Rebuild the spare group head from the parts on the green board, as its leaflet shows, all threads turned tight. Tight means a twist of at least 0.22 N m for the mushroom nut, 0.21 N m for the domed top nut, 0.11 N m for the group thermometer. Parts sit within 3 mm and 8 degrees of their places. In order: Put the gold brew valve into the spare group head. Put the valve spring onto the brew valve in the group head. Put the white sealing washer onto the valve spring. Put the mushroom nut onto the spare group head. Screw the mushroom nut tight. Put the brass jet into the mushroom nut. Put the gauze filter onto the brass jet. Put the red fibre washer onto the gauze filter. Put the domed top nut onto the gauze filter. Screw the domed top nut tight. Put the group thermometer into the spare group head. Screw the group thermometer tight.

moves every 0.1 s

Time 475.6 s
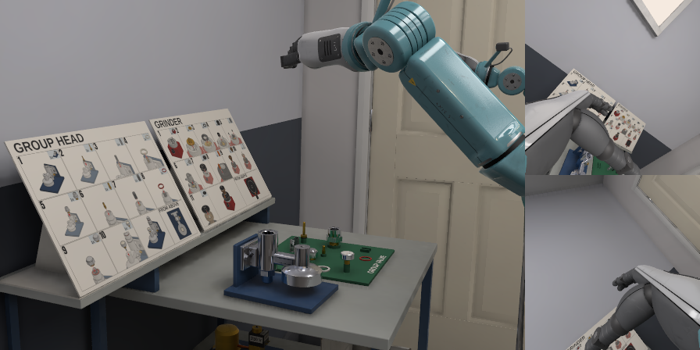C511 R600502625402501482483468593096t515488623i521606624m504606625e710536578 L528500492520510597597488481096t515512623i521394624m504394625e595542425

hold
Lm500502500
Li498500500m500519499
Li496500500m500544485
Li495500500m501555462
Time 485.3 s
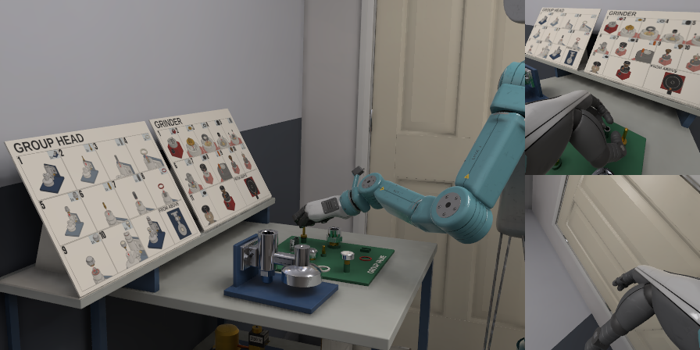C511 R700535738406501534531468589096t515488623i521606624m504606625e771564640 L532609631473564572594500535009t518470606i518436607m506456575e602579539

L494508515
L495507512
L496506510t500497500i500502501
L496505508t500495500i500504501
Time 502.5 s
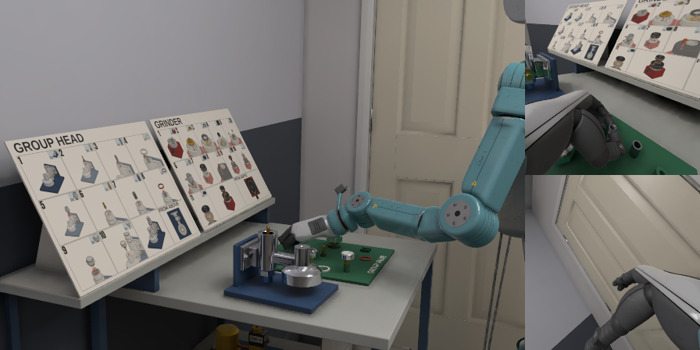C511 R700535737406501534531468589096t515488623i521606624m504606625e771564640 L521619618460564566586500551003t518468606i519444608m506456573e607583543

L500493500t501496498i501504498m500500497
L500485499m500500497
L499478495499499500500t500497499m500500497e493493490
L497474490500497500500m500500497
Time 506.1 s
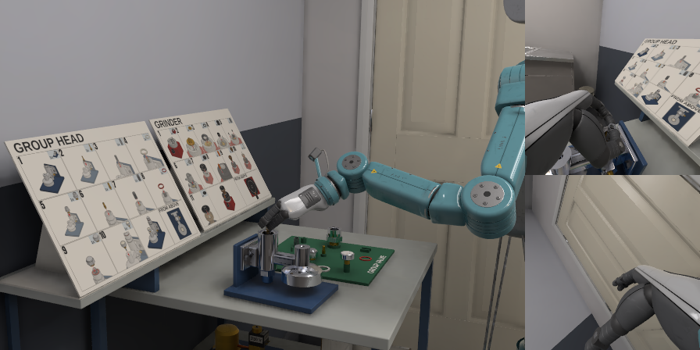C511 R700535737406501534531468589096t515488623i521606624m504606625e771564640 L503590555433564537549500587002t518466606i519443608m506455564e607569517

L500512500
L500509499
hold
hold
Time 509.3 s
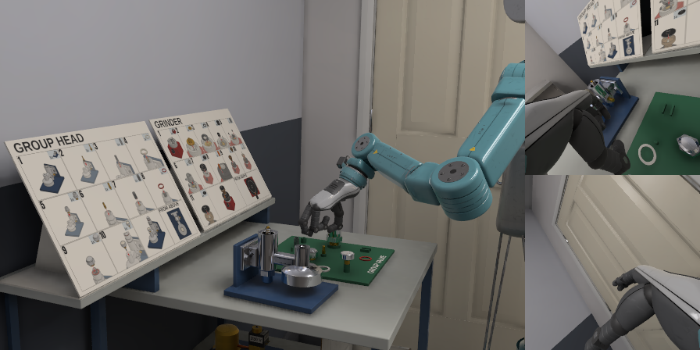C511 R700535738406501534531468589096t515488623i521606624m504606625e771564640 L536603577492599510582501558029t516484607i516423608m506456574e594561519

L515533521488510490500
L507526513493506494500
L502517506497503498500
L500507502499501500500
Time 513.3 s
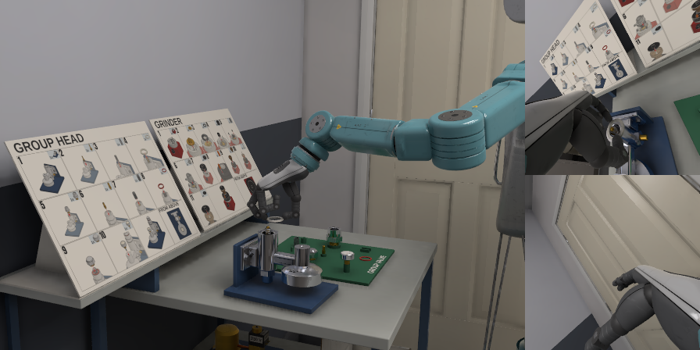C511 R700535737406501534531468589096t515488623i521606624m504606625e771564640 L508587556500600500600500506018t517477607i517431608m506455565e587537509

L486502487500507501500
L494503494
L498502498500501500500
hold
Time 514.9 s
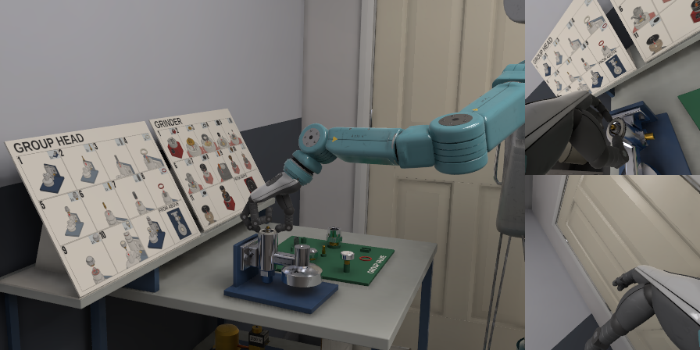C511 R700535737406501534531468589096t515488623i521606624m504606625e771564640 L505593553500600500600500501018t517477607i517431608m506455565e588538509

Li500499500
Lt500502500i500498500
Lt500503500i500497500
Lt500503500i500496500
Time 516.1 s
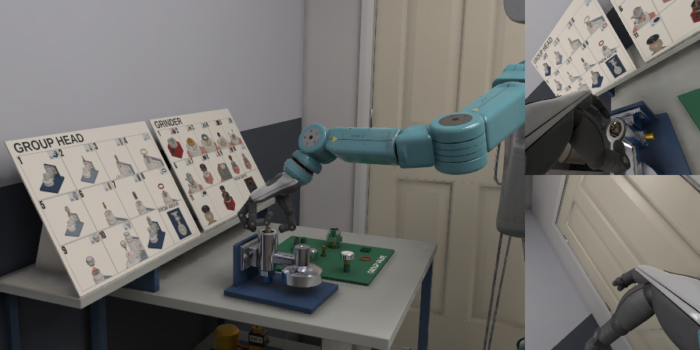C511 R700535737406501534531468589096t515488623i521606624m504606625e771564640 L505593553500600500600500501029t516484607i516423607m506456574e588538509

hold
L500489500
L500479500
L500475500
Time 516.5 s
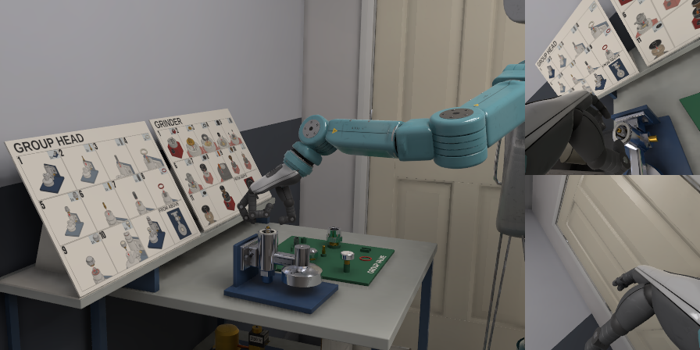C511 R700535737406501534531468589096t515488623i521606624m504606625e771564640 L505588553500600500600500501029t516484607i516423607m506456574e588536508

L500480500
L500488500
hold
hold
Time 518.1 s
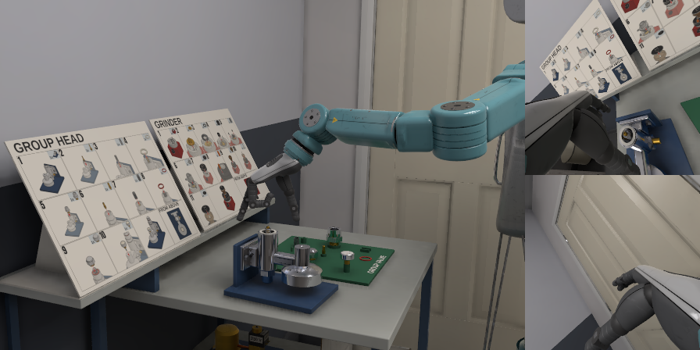C511 R700535737406501534531468589096t515488623i521606624m504606625e771564640 L505584553500600500600500501072t515512623i515394624m506456574e587533508

hold
hold
hold
hold
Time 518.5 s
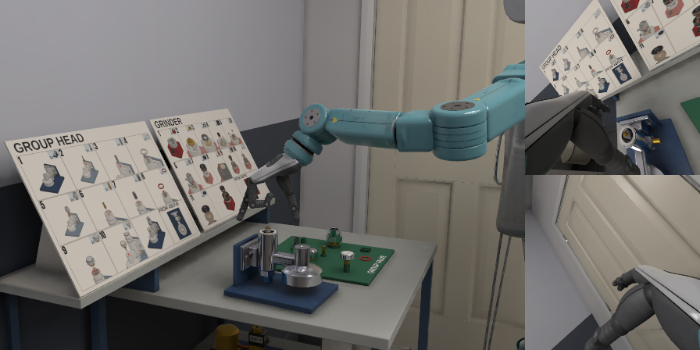C511 R700535737406501534531468589096t515488623i521606624m504606625e771564640 L505584553500600500600500501072t515512623i515394624m506456574e587533508

hold
hold
hold
hold
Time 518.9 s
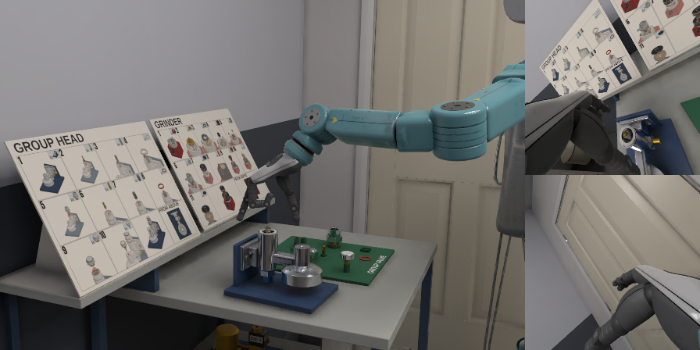C511 R700535737406501534531468589096t515488623i521606624m504606625e771564640 L505584553500600500600500501072t515512623i515394624m506456574e587533508

hold
hold
hold
hold
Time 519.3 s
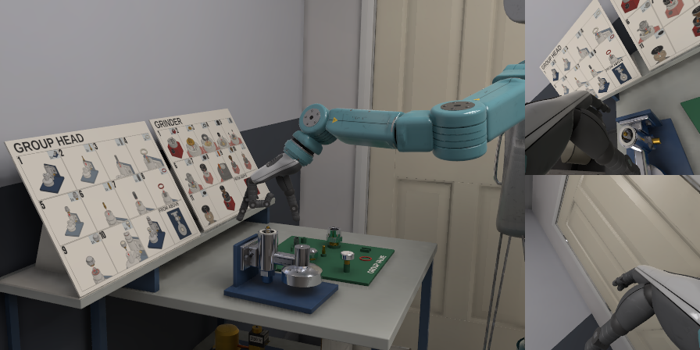C511 R700535737406501534531468589096t515488623i521606624m504606625e771564640 L505584553500600500600500501072t515512623i515394624m506456574e587533508

hold
hold
hold
hold
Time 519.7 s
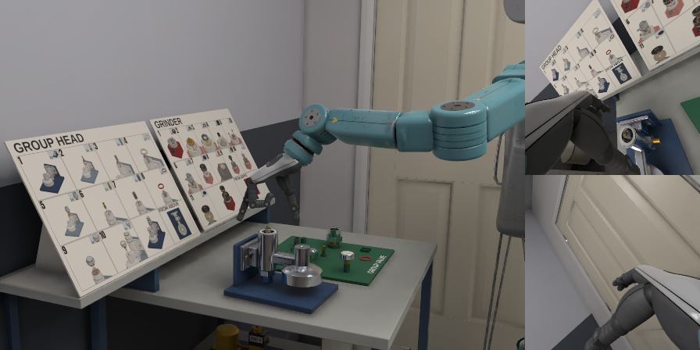C511 R700535737406501534531468589096t515488623i521606624m504606625e771564640 L505584553500600500600500501072t515512623i515394624m506456574e587533508

hold
hold
hold
hold
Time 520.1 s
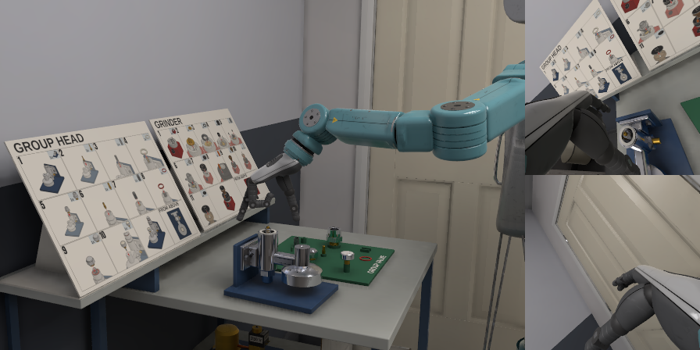C511 R700535737406501534531468589096t515488623i521606624m504606625e771564640 L505584553500600500600500501072t515512623i515394624m506456574e587533508

hold
hold
hold
hold
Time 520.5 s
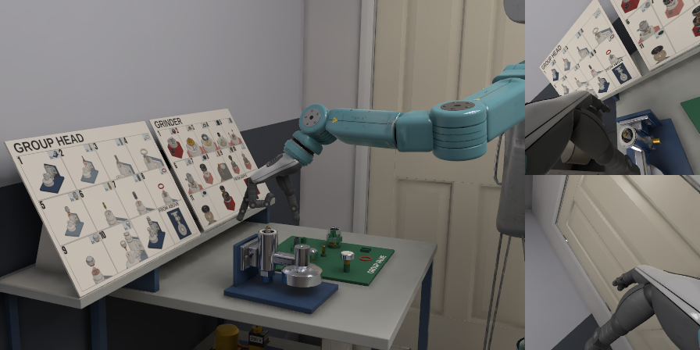C511 R700535737406501534531468589096t515488623i521606624m504606625e771564640 L505584553500600500600500501072t515512623i515394624m506456574e587533508

hold
hold
hold
hold
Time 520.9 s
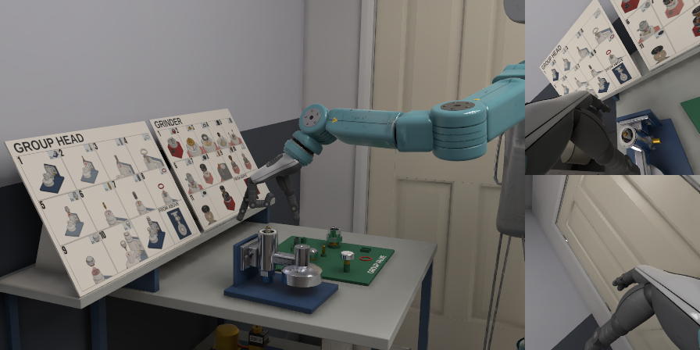C511 R700535737406501534531468589096t515488623i521606624m504606625e771564640 L505584553500600500600500501072t515512623i515394624m506456574e587533508

hold
hold
hold
hold
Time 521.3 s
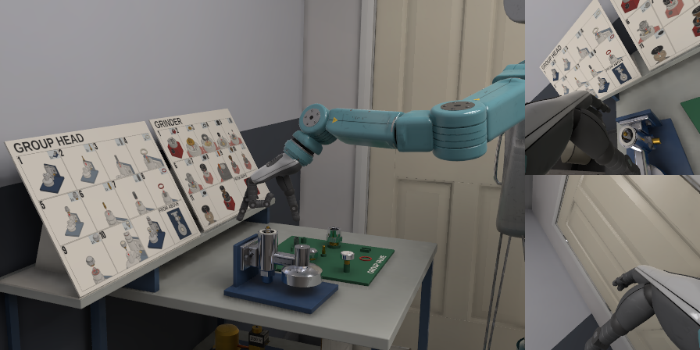C511 R700535737406501534531468589096t515488623i521606624m504606625e771564640 L505584553500600500600500501072t515512623i515394624m506456574e587533508

hold
hold
hold
hold
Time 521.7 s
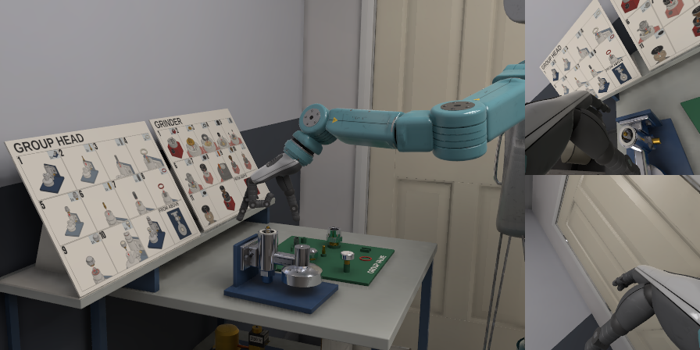C511 R700535737406501534531468589096t515488623i521606624m504606625e771564640 L505584553500600500600500501072t515512623i515394624m506456574e587533508

hold
hold
hold
hold
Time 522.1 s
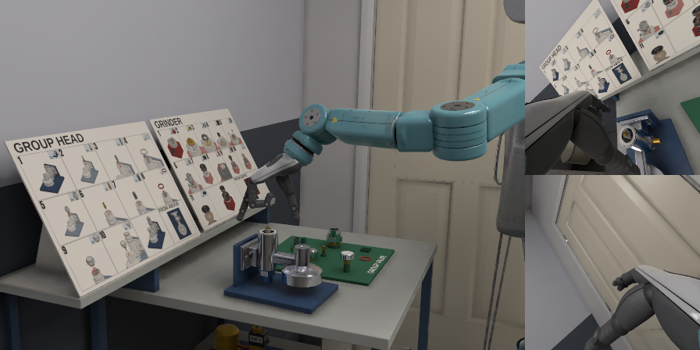C511 R700535737406501534531468589096t515488623i521606624m504606625e771564640 L505584553500600500600500501072t515512623i515394624m506456574e587533508

hold
hold
hold
hold
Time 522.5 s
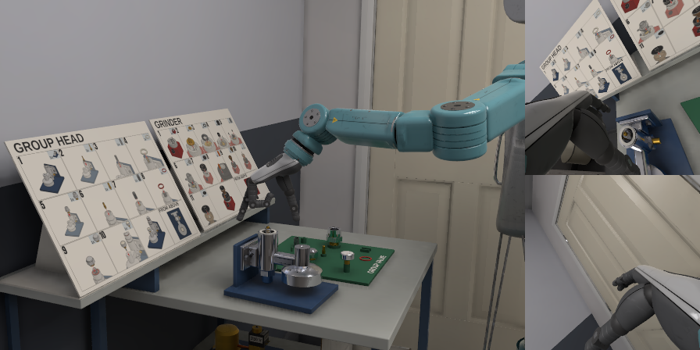C511 R700535737406501534531468589096t515488623i521606624m504606625e771564640 L505584553500600500600500501072t515512623i515394624m506456574e587533508

hold
hold
L503492506500503500500t500488502i500505502e499490498
L508485514500507500500t500483502i500511502e499486497
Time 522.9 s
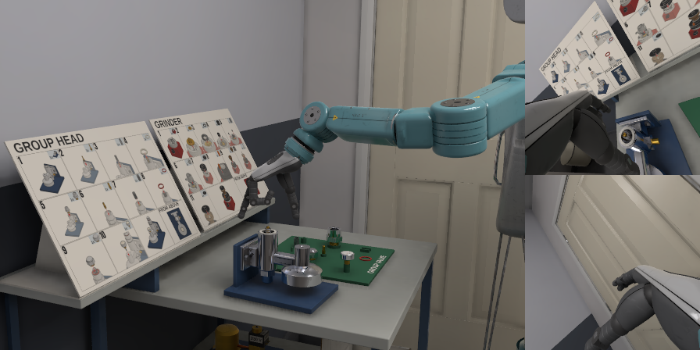C511 R700535737406501534531468589096t515488623i521606624m504606625e771564640 L506581555500600500600500498065t515507624i515397625m506456574e587531507

L516485527500513500500t500483501i500511501
L523492539500517500500t500488500i500512500
L527498547500518500500t500489500i500510500
L528504549500518500500i500512500
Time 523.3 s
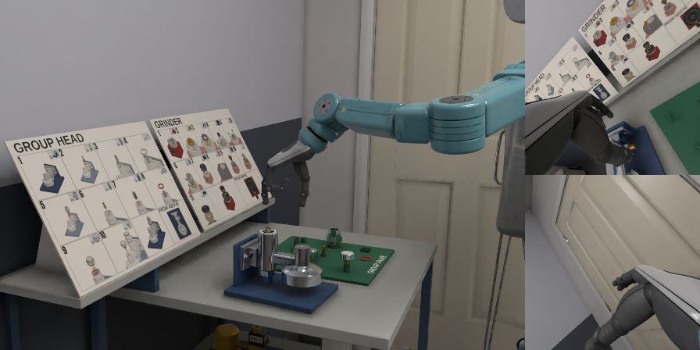C511 R700535737406501534531468589096t515488623i521606624m504606625e771564640 L516579571499600499597500475040t515490624i515413626m506456574e586530508

L528507549500518499500t500493500i500502500
L528509548501518499500t500490499i500505500m500500498
L528512548501517500500t499500500m500500501
L528514548500517500500t500499500i500506500m500501500
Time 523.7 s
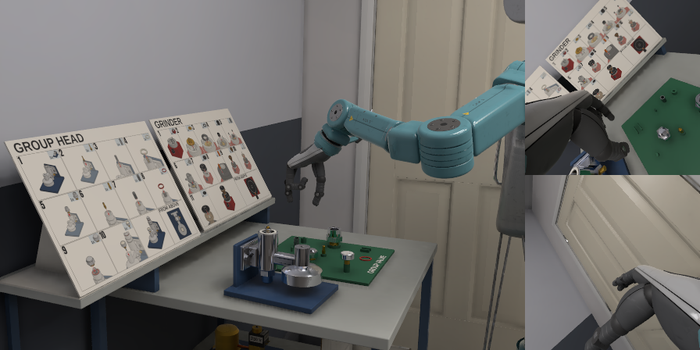C511 R700535737406501534531468589096t515488623i521606624m504606625e771564640 L528583592500600500587500451031t515483624i515419626m506456574e584541514

L527515548500517500500t500504500i500502500m500500501
L527517547500516500500
L527520546501516500500
L526522544501517499500
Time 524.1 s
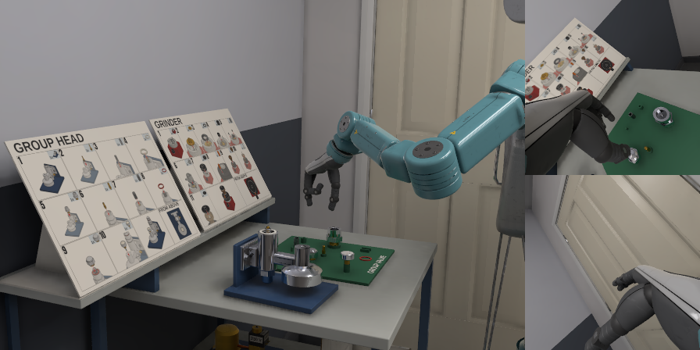C511 R700535737406501534531468589096t515488623i521606624m504606625e771564640 L540591612500600500573500432033t515486624i515420626m506456574e582553526

L524525541500516499500t500501500
L521526536500515500500
L515524525500510500500
L509519513501506500500
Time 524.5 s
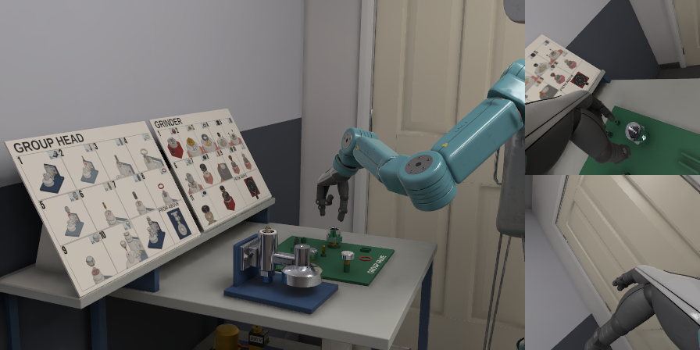C511 R700535738406501534531468589096t515488623i521606624m504606625e771564640 L548601625500600499559499419033t515486624i515420626m506456574e583561536

L504511505
hold
hold
hold
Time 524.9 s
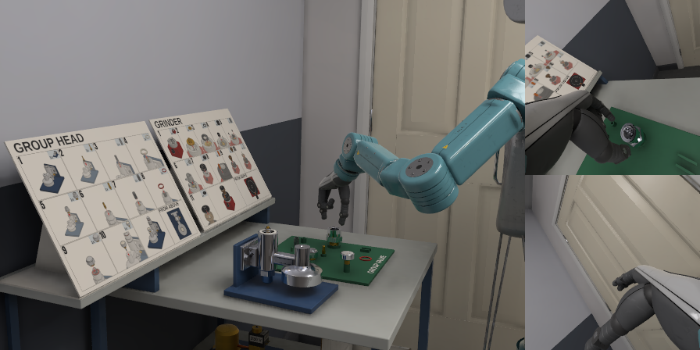C511 R700535738406501534531468589096t515488623i521606624m504606625e771564640 L548603625500600500558500419033t515487624i515420626m506456574e584562536

L501508501
L502517502
L502520502
L502518502t500497500i500503500
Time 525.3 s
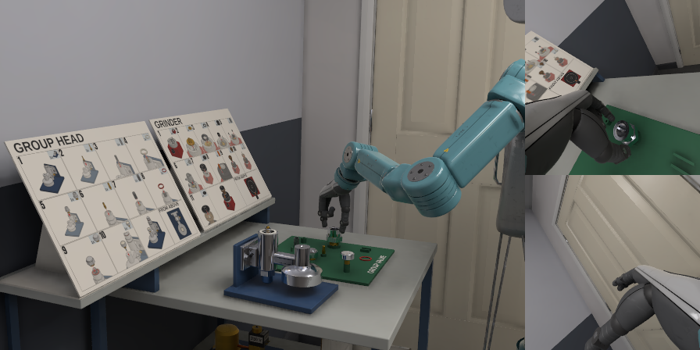C511 R700535738406501534531468589096t515488623i521606624m504606625e771564640 L549609626500600500558500419033t515487624i515420626m506456574e585564537

L502515502t500495500i500505500
L501513502i500505500
L501511502t500496500i500506500
L502509501t500496500i500506500
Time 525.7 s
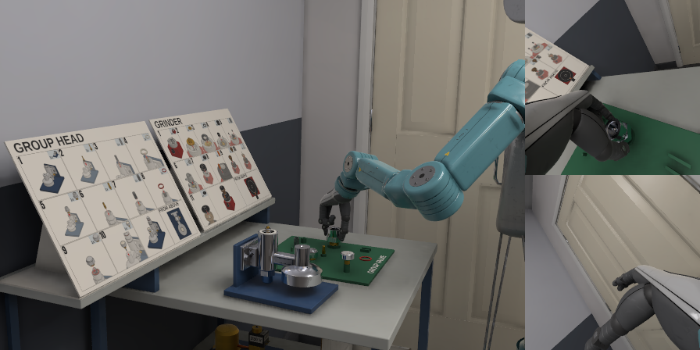C511 R700535737406501534531468589096t515488623i521606624m504606625e771564640 L550615627500600500558500419025t515481624i515427626m506456574e587566538

L501505500i500506500
Lt500496500i500506500
Lt500501500i500502499
L500500500t500496499i500506498m500500499
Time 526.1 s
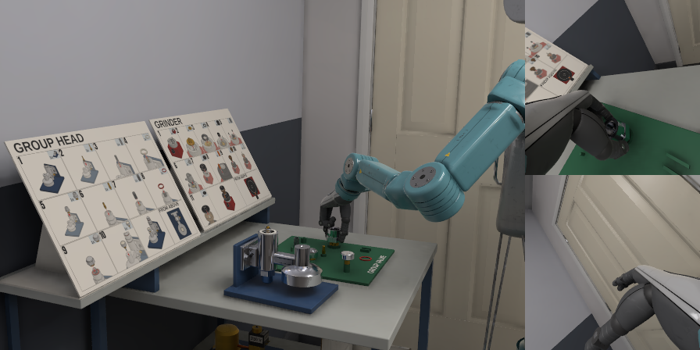C511 R700535738406501534531468589096t515488623i521606624m504606625e771564640 L550615627500600500558500419023t515481624i515430626m506456574e587567538

Lt500491498i501510497m500500497
Lt501488498i502512498
Lm500500497
Lm500500497
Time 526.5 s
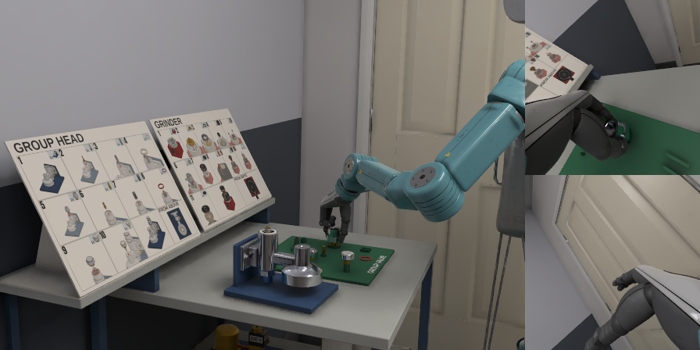C511 R700535737406501534531468589096t515488623i521606624m504606625e771564640 L550615627500600500558500419021t515479624i516431626m506456571e587567538

L500498500m500500497
L500492500m500500497
L499484499500499500500i501512497m500500497
L496476493500493500500
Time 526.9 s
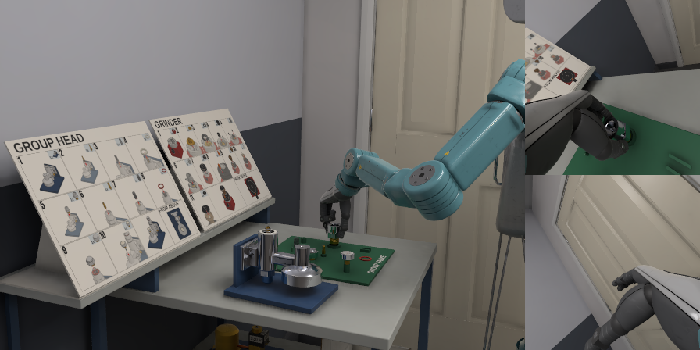C511 R700535738406501534531468589096t515488623i521606624m504606625e771564640 L549611626500600500559500420021t516479624i516431626m506456567e587566538

L492473486500487500500m500500497
L486473478500481500500
L483474471500477500500
L481476467500476500500i501511497m500499498
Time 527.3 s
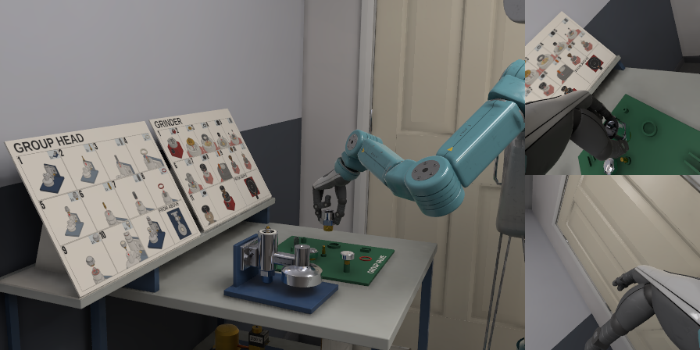C511 R700535738406501534531468589096t515488623i521606624m504606625e771564640 L543600616500600501580500440021t516479624i516431626m506456564e586563533

L480478465499475500500
L478480464499475500500
L478481464500475500500
L478482463500476500500
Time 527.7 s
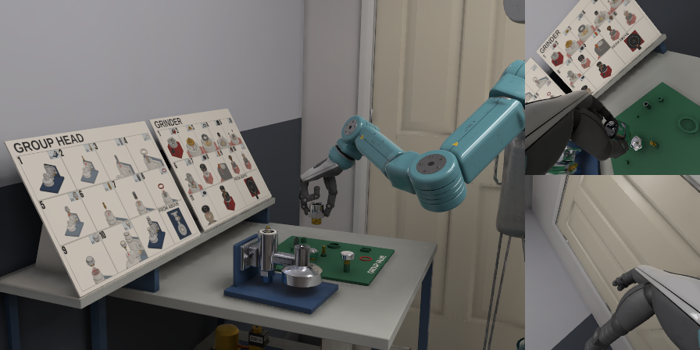C511 R700535737406501534531468589096t515488623i521606624m504606625e771564640 L534592601500600501596500473021t516479624i516431625m506455563e586559528

L478483463499476500500e497488491
L477484462499475500500
L477484463500475500500
L478485463500476500500
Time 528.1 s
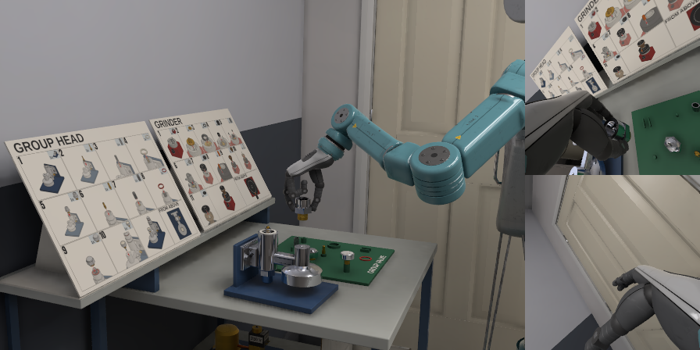C511 R700535737406501534531468589096t515488623i521606624m504606625e771564640 L524585585500600501600499509021t516479624i515431625m506455563e585555525

L478486463499476500500
L478487463499475500500
L479488463499475500500
L479489464499476501500
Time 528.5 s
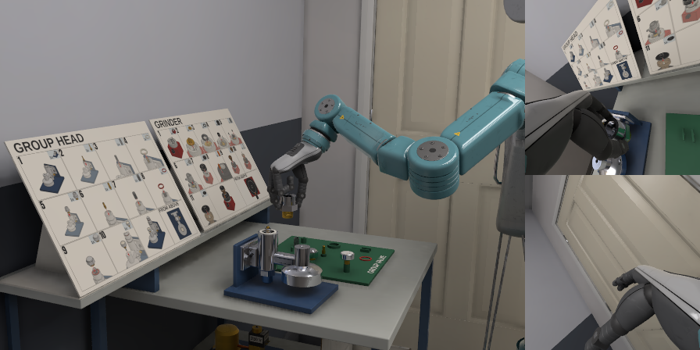C511 R700535737406501534531468589096t515488623i521606624m504606625e771564640 L515580570500600500590499544021t516479624i515431625m506455563e583552525

L480491466499476501500
L481493468500476500500
L483495471500477500500
L487498478499481500500
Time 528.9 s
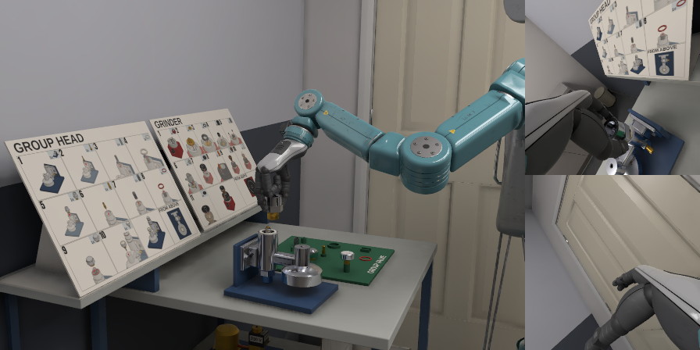C511 R700535737406501534531468589096t515488623i521606624m504606625e771564640 L507578556500600500570499571021t516479624i515431625m506455563e579551529

L491502486499486501500
L496502493
L499500498500498500500
hold
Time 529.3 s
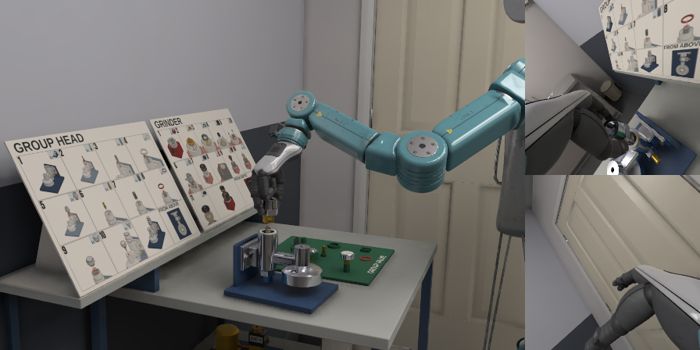C511 R700535737406501534531468589096t515488623i521606624m504606625e771564640 L505579554500600500563500578021t516479624i515431625m506455563e578551531

hold
L500503500
L499507499
L499510499
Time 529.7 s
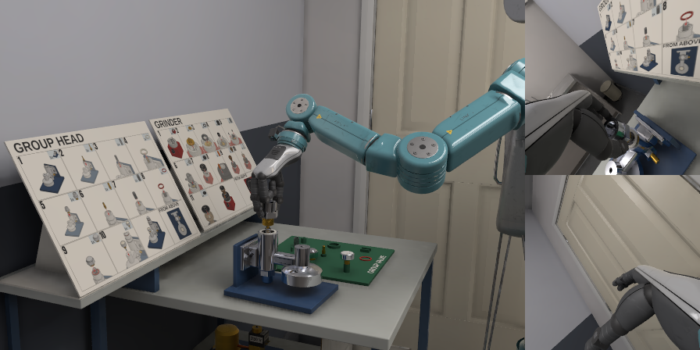C511 R700535737406501534531468589096t515488623i521606624m504606625e771564640 L505581554500600500563500577021t516479624i515431625m506455563e578551531

L500512500
L501512500e502502497
L501510500
L500507500
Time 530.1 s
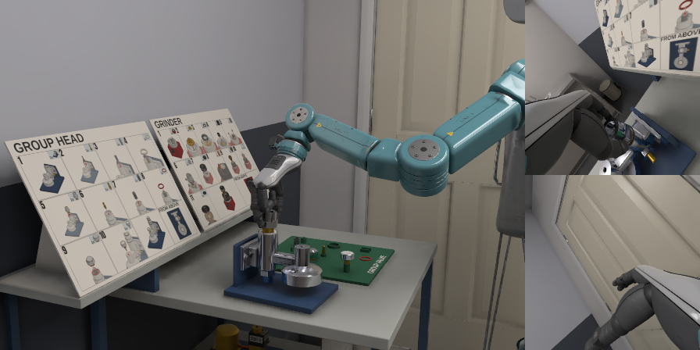C511 R700535737406501534531468589096t515488623i521606624m504606625e771564640 L505586554500600500563500577021t516479624i515431625m506455563e579552531

L500506501
hold
hold
L500500500
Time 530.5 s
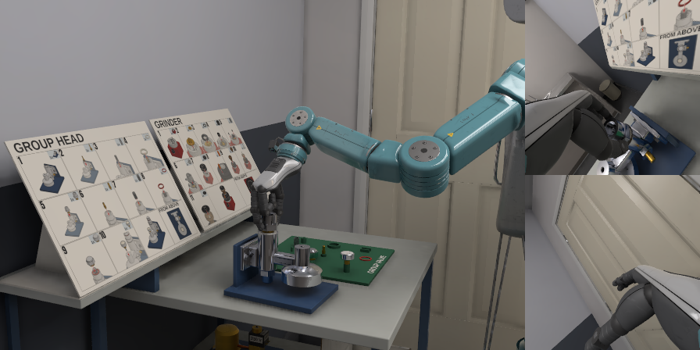C511 R700535737406501534531468589096t515488623i521606624m504606625e771564640 L505587554500600500563500577021t515479624i515431625m506455563e580553531

hold
L500500500500501500500
L500500500500507500500
L500500501500515500500
